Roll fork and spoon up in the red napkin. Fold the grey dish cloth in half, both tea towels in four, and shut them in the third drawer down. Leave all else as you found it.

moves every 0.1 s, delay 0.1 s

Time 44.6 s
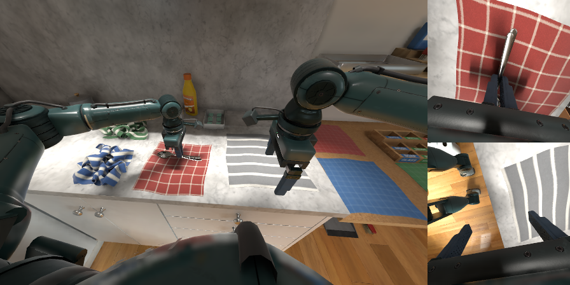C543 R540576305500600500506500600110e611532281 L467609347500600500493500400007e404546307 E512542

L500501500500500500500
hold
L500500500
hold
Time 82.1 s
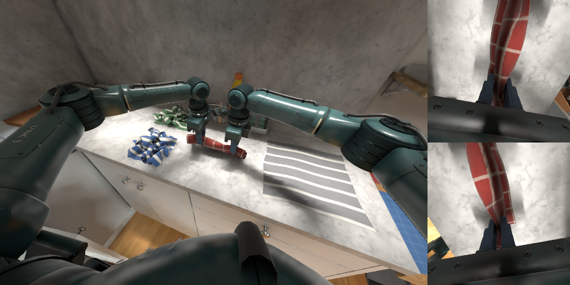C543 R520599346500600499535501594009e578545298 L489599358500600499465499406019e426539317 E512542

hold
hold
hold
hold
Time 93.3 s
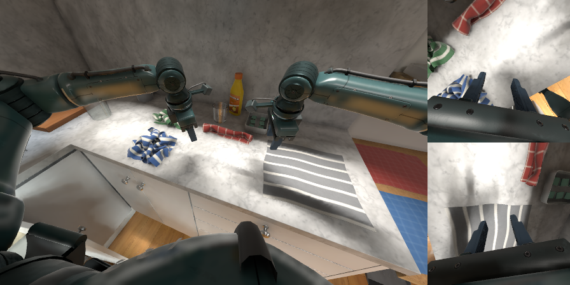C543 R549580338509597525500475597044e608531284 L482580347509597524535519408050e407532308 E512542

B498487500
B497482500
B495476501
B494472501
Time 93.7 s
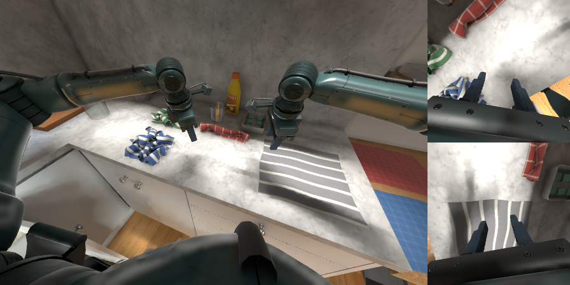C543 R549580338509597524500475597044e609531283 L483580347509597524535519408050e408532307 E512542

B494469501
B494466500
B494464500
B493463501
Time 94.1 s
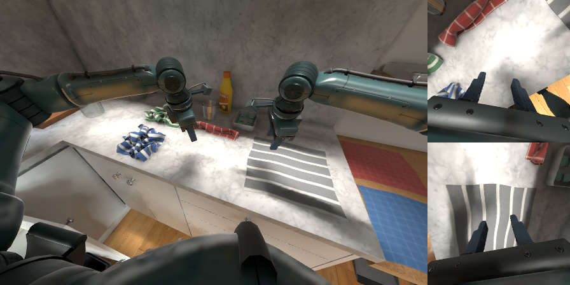C543 R549580338509597524500475597044e610531283 L483580347509597524535519408050e409532307 E512542

B493464501
B493464501
B494465501
B494467501
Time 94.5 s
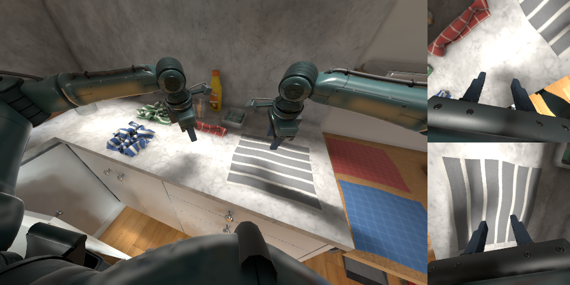C543 R549580338509597525500475597044e609531283 L483580347509597524535519408050e408532307 E512542

B494470500
B495474500
B496479500
B497484500
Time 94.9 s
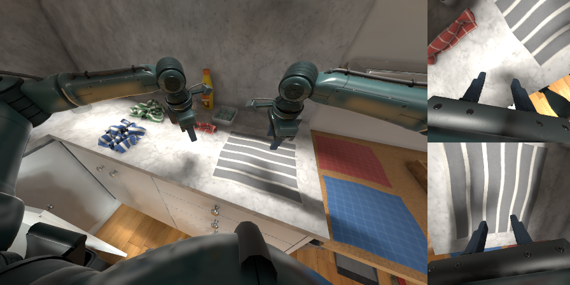C543 R549580338509597525500475597044e608532283 L482580347509597524535520408050e407532308 E512542

B498489500
B499494500
hold
hold
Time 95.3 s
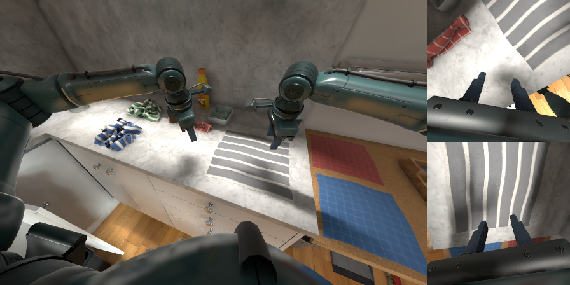C543 R549580338509597525500475597044e607531284 L482580347509597524535520408050e406532308 E512542

hold
hold
R500500501500499500497 L501500499500499500497
R500500504500496499500 L506500496499497499500
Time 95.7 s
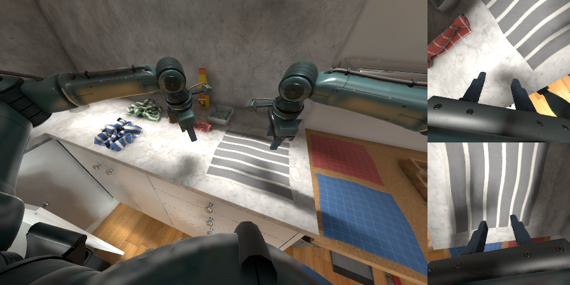C543 R549580338509597525500475597044e608531284 L483580347509597524535519408050e407532308 E512542

R500501509499493498497 L513501493499494499497
R500501511499490497500 L516502491499492499500
R500502512499489497497 L517503491499491498497
R500503513499489497500 L517503490498490498500
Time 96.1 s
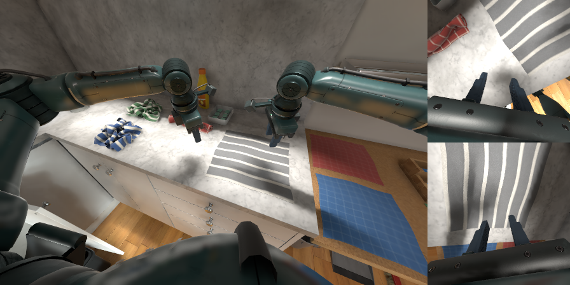C543 R549580341509597524490476597039e606532285 L487581344509597524542518411044e410532310 E512542

R501504514499488497497 L519504489498489498497
R501504514499487497500 L520506489498489498500
R500505515499486497500 L521507488498489497497
R500507517499485496500 L522508488498488497500
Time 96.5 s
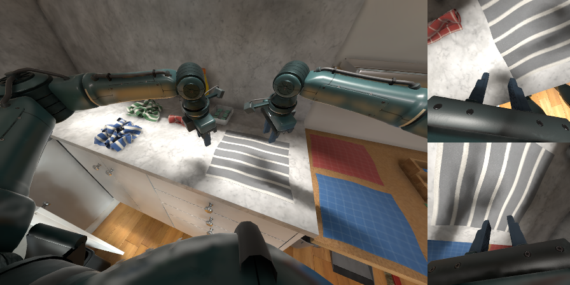C543 R549582347509597524472479594033e603532287 L495582340508597522556514418038e417532314 E512542

R501509518498485496500 L523510488498487497497e523501508
R501510518498485496500 L524511488498486497500e522500507
R501510518499484496497 L524512487498486497500
R501511518499483495500 L524513487498486497500
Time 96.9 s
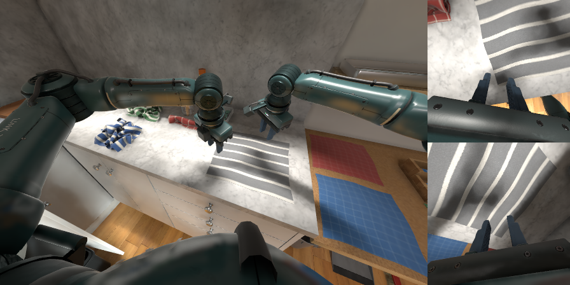C543 R549586354509597524451484586033e599534289 L505587335508597521571509430032e425533317 E512542

R501512519499483495500 L524513488498486497500
R501513519499484496500 L524514489498487497500
R501513518499484496500 L523514490499489498497
R501514517499485496500 L521515490499491498497
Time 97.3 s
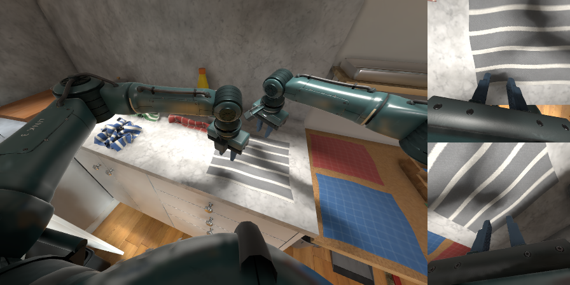C543 R549590362509597524431489571030e594536292 L515592330507598520584505446032e436536320 E512542

R501516516499486496500e487504506 L520516491499493498500
R501518515499487497500 L518518492499494498500
R501519514499487497500 L517518493500495499500
R501520513499488497500 L515518493500495499500
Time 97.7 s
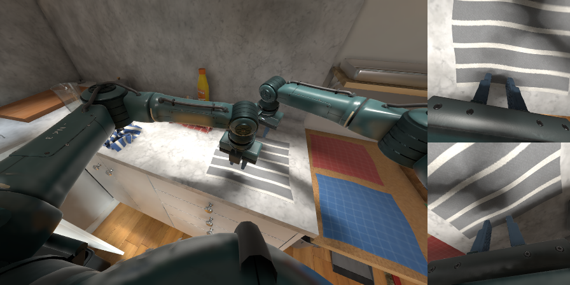C543 R549597369509597524417494555030e589539295 L524599326507598519590502456029e445540321 E512542

R501520513499489497500 L514517494500496499500
R501520512499490497500 L513517495500496499500
R500518510499491498500 L512515495500496499500
R501511506500494499500 L508509496
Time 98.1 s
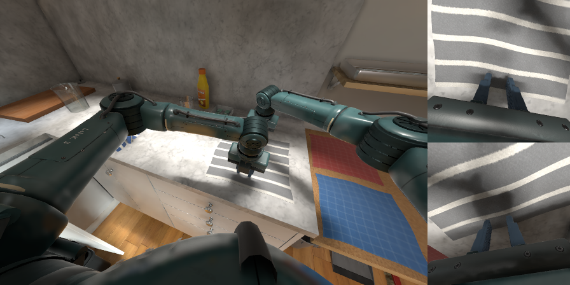C543 R549606375509597524409499540030e582544297 L530606324507598519593501462029e451545321 E512542

L503503499
hold
hold
hold
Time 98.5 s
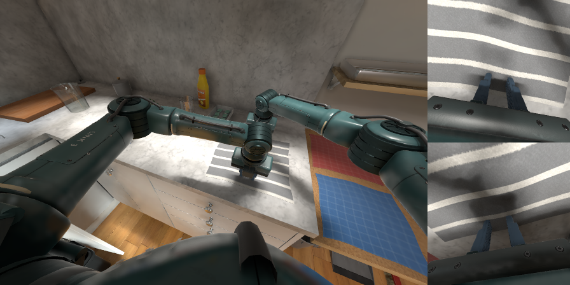C543 R550609376509597524406500535030e581546297 L532609323507598520593500464029e454546321 E512542

hold
R499502501 L500502499
R498504501 L501504499
R497505501500501499500 L502505499
R498504501 L502504500
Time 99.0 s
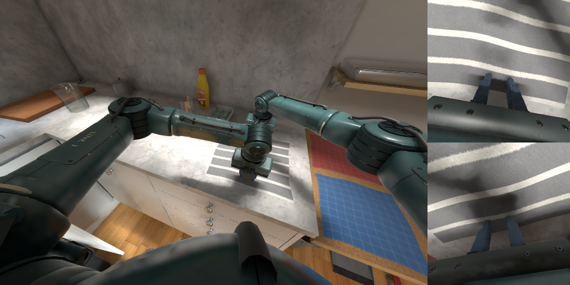C543 R549610376509597524407500536030e580547297 L532610323507598519593500464029e454547320 E512542

R499503501 L501503500
hold
hold
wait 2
R500502500 L500502500
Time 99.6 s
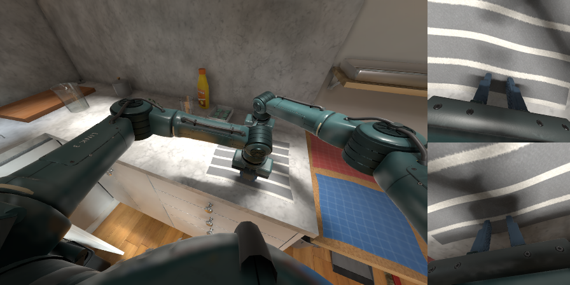C543 R549611377510597524407500536030e579547297 L533611323507598519593500464029e454548320 E512542

R500503501 L500503501
R500504501 L500504501
R501503501 L500503501
R500503501 L500504500
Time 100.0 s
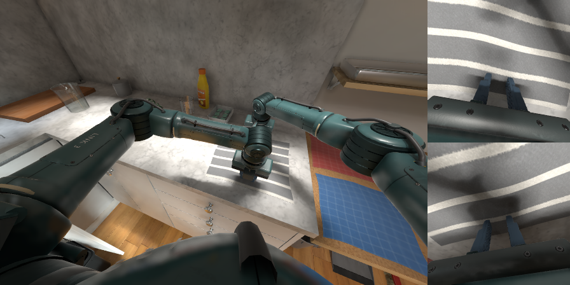C543 R549612377510597524407500536030e578548298 L533612323507598520593500464029e454548320 E512542

R500504501
hold
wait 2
R500504500500500500495 L500504500500500500495
hold
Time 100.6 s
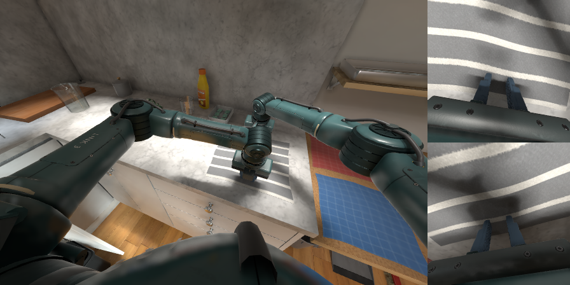C543 R549612377510596524407500536030e578548298 L533612323508598520593500464029e454548321 E512542

R501504500499500500495
L499503501499500501495
R500504501500500500495 L499504501
L499504501500500501495
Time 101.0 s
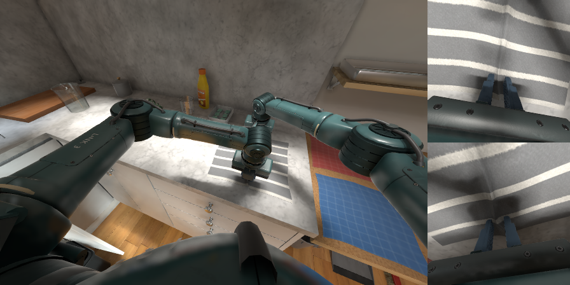C543 R549612377510597524407500536017e578548298 L533612323508598519593499464019e454548321 E512542

R501505500500500500495
L499503500500500500495
R500504500499500500497
L500504500500500500497
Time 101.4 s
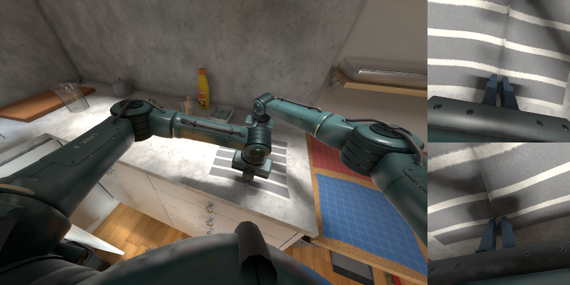C543 R549612377510596525407500536008e578548298 L533612323508598520593499464009e454548321 E512542

R500504500500500500497
L500504500499500501497
R500505500500500500497
hold
